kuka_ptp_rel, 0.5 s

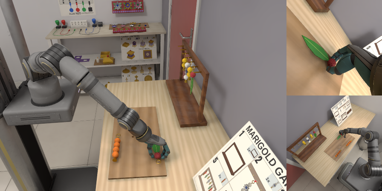R joints 55 60 25 82 -3 9 -45, 539 -290 24, -1 -11 -99, 100 -4 0, 26, tips 13 20 104, 18 58 105, 4 59 105. Torso joints 588. Base. Camera 449 -884 703, 6 84 -55, 100 -8 -2

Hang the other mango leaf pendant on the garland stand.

PTP_REL {A1 0.49, A2 -3.28, A3 0.64, A4 1.93, A5 0.18, A6 0.92, A7 0.30}
GRIP(5.7)
SET_thumb({thumb_x 1.1, thumb_y 11.4, thumb_z -2.5})
SET_index({index_x -0.5, index_y -10.8, index_z -2.7})
SET_middle({middle_x 0.0, middle_y -6.5, middle_z -1.2})
